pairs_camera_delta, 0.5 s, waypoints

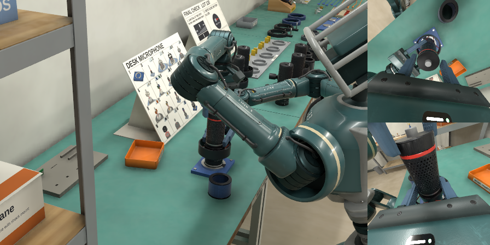R 95 52 1521, -41 60 -69, -91 -21 36, 53. L 96 -33 1477, -3 91 42, -93 13 -35, 61. Base. Camera 795, 3 -90 -43

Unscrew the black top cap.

R: position x=+0 y=+0 z=+0 rotation rx=+0.0 ry=+0.3 rz=+0.3 grip=-10 | L: position x=+0 y=+0 z=+0 rotation rx=-1.7 ry=+58.1 rz=+27.4 | base forward=+1 left=+0 turn_left=+0.0
